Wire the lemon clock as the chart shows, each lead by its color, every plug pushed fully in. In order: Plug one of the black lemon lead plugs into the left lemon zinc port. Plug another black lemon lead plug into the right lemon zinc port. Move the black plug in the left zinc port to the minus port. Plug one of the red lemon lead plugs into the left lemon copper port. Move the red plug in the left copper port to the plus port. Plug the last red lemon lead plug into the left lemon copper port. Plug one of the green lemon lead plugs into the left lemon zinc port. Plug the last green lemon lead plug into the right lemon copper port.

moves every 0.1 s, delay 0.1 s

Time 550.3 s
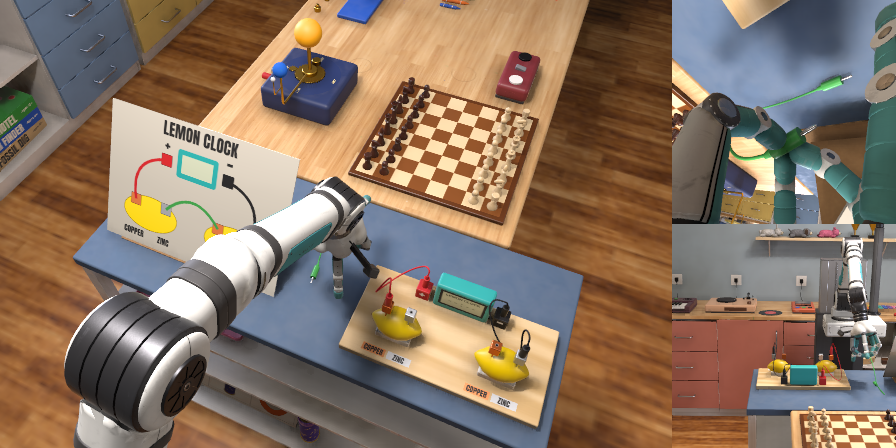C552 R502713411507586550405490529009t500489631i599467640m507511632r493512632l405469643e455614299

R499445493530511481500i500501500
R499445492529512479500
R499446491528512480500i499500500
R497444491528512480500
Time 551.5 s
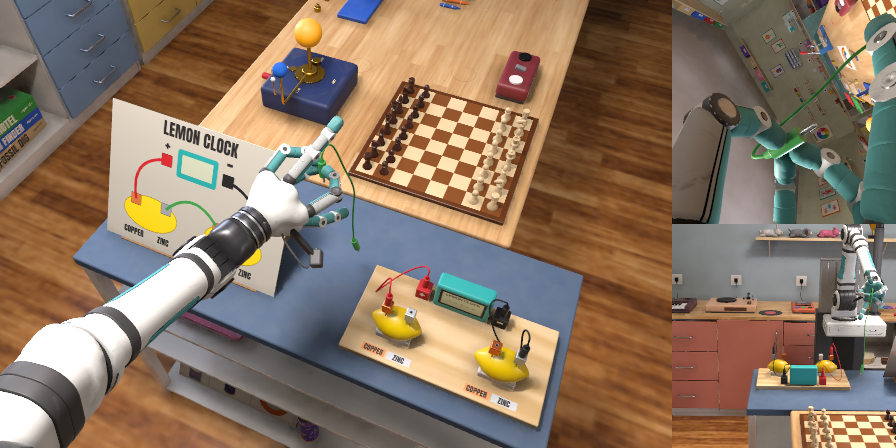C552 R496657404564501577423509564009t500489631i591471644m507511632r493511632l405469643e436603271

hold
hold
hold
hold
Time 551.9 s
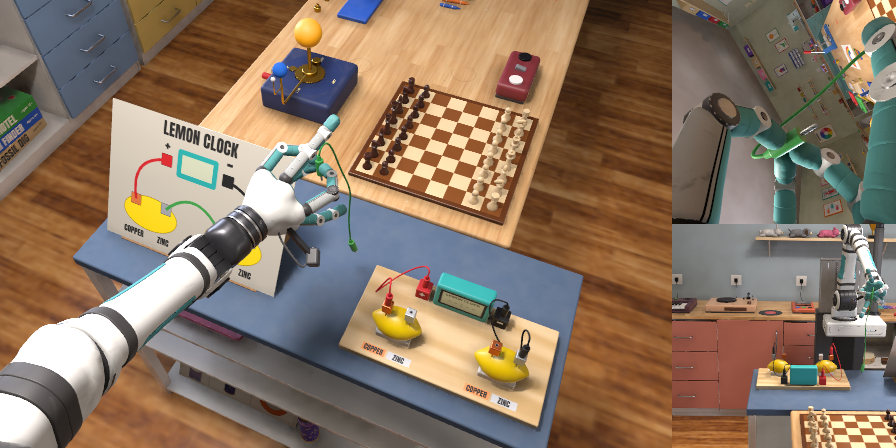C552 R496657404564500577424509564009t500489631i590471645m507510632r493511632l405469643e436603271

hold
hold
hold
hold
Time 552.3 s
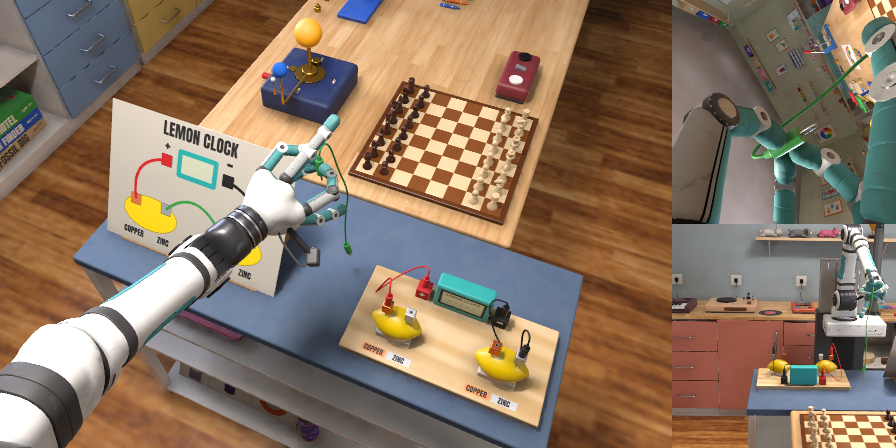C552 R496657404564500577424509564009t500489631i590471645m507510632r493511632l405469643e436603271

hold
Rt500511492i499500500m496486488r505487489
hold
hold
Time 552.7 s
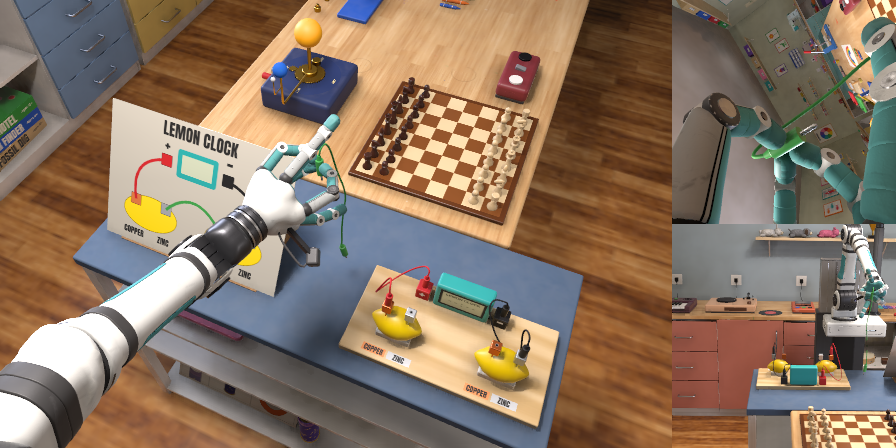C552 R496657404564500577424509564009t500488631i589471645m507510632r493511632l405469643e436603271

hold
hold
hold
hold
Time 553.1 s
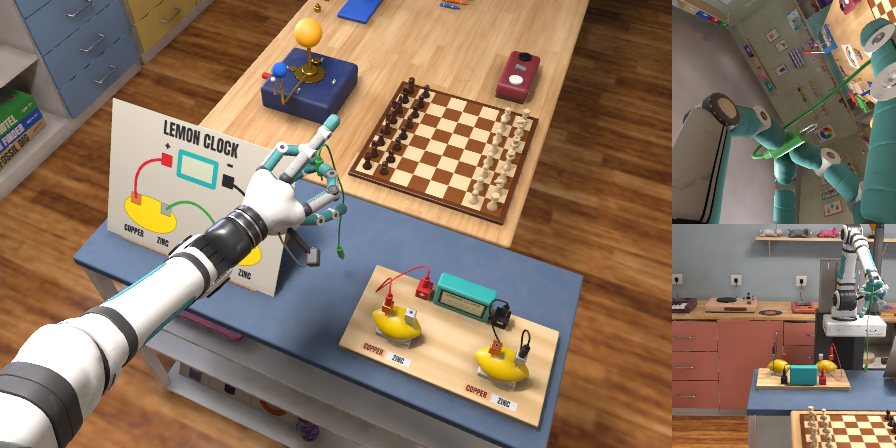C552 R496657404564500577424509564009t500488631i588471645m507510632r493511632l405469643e436603271

hold
hold
hold
hold
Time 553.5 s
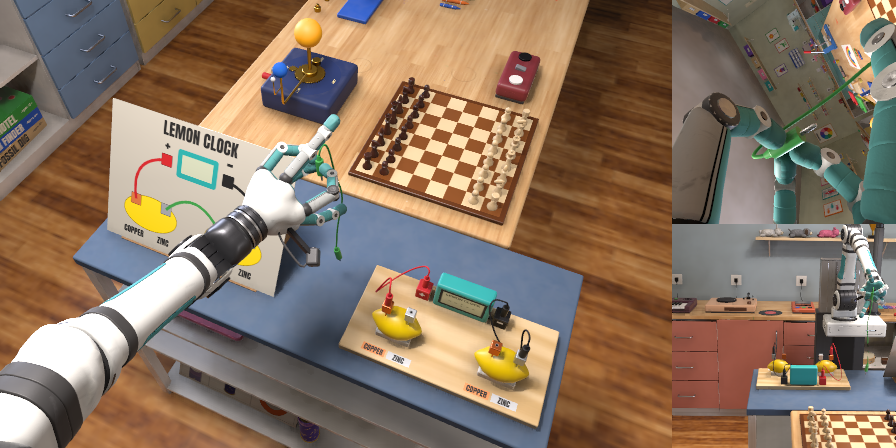C552 R496657404564500577424509564009t500488631i588471645m507510632r493511632l405469643e436603271

hold
hold
hold
hold
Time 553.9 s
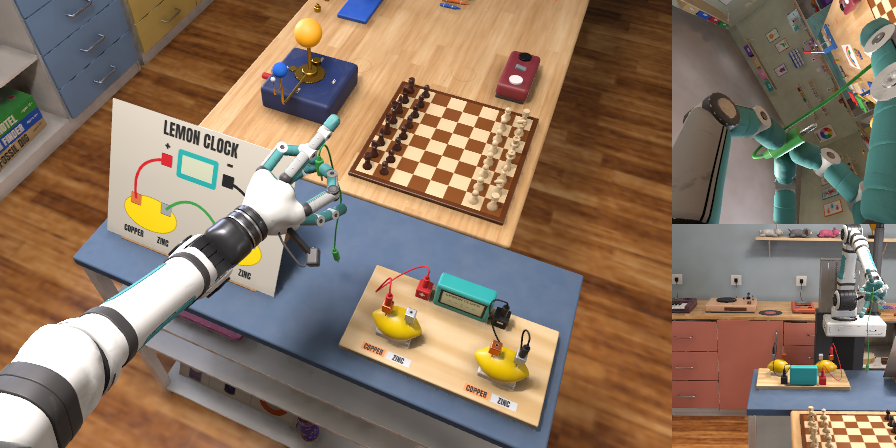C552 R496657404564500577424509564009t500488631i588471645m507510632r493511632l405469643e436603271

hold
hold
hold
hold
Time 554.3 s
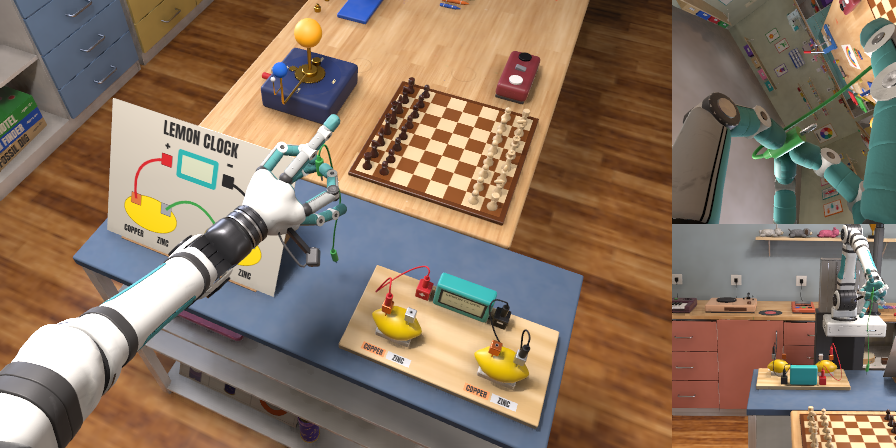C552 R496657404564500577424509564009t500488631i588471645m507510632r493511632l405469643e436603271

hold
hold
Rr504486489
hold
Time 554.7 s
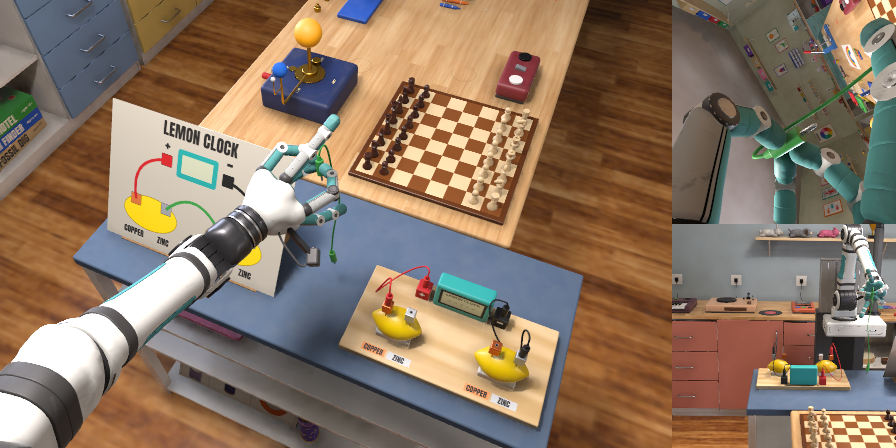C552 R496657404564500577424509564009t500488631i588471645m507510632r493511632l405469643e436603271

B498500500
B488500500
B472500500
B458499500
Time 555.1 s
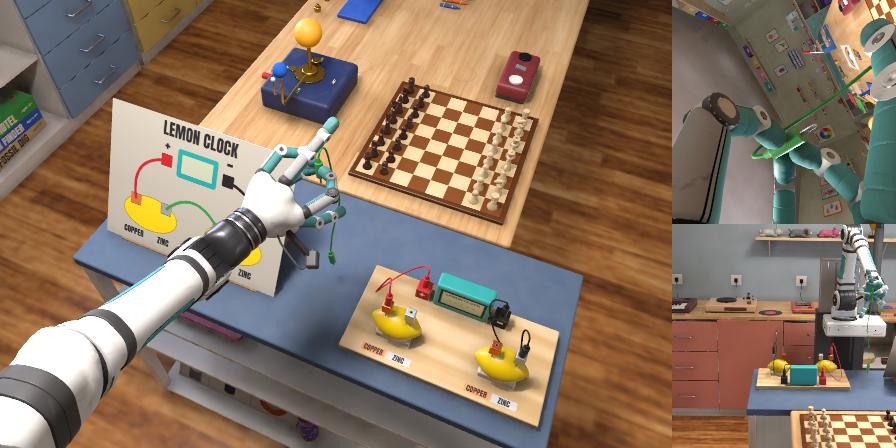C552 R494657400564501577424509564009t500488631i588471645m507510631r493511632l405469643e434603266

R499496495t500511493m497485488 B452499500
B455500500
B466500500
B482500500
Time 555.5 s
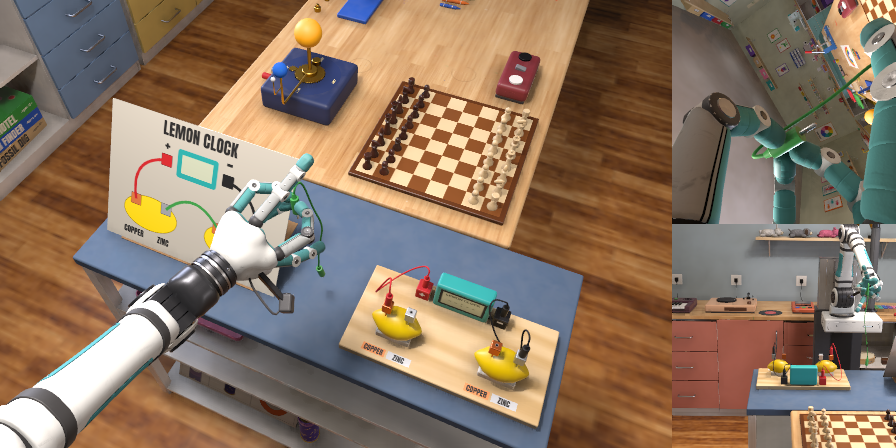C552 R487656383564500577424509564009t500488632i588471645m507510632r493511632l405469643e428603252

R502501503500500500500
hold
hold
hold
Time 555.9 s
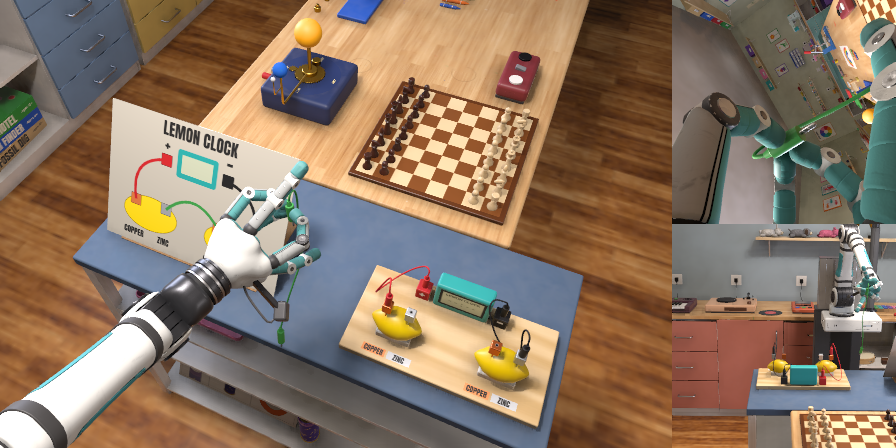C552 R486657382564500577424509564009t500488632i588471645m507510631r493511632l405469643e426603249

hold
R501499498
hold
hold
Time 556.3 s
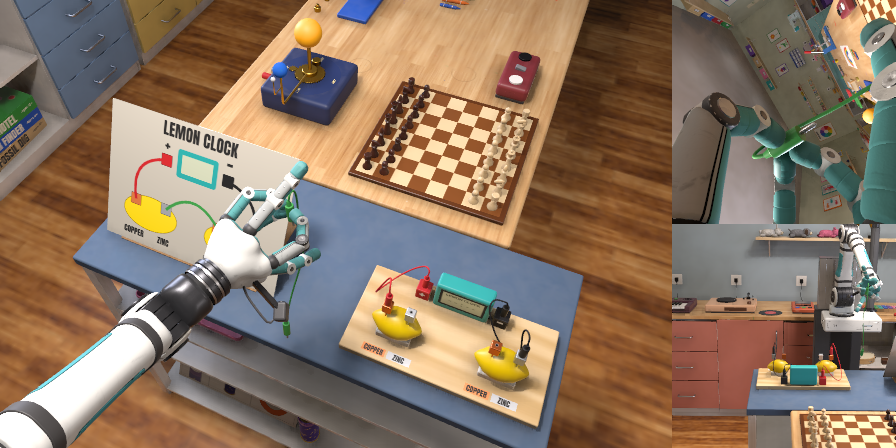C552 R486656381564500577424509564009t500488632i588471645m507510631r493511632l405469643e426603249

hold
hold
hold
hold
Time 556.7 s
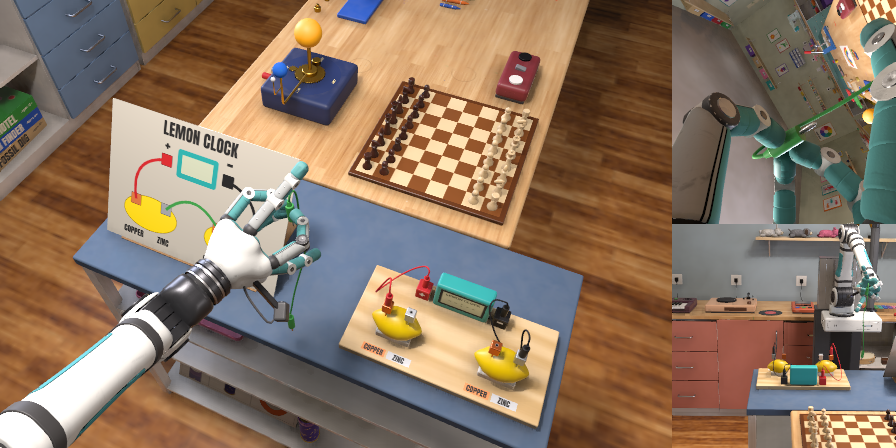C552 R486657381564500577424509564009t500488632i588471645m507510631r493511632l405469643e426603249

Rt500512492r503486490
hold
hold
hold
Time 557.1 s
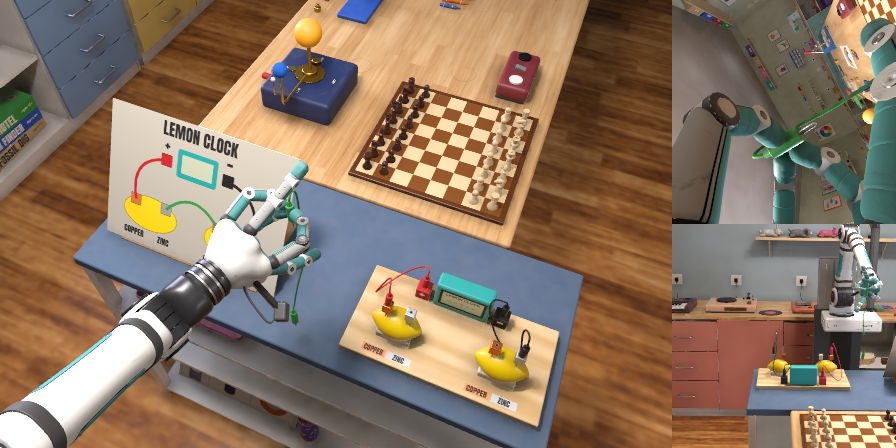C552 R486657381564500577424509564009t500488632i588471645m507509631r493511632l405469643e426603249

hold
hold
hold
hold
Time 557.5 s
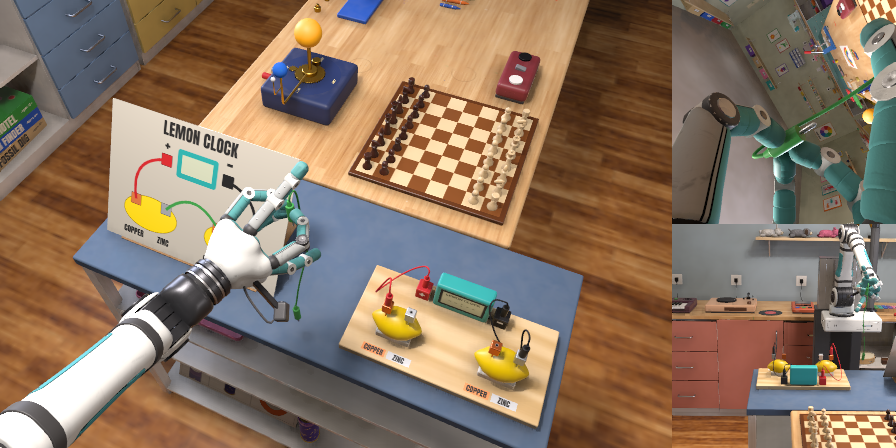C552 R486657381564500577424509564009t500488632i588471645m507510631r493511632l405469643e426603249

hold
hold
hold
hold
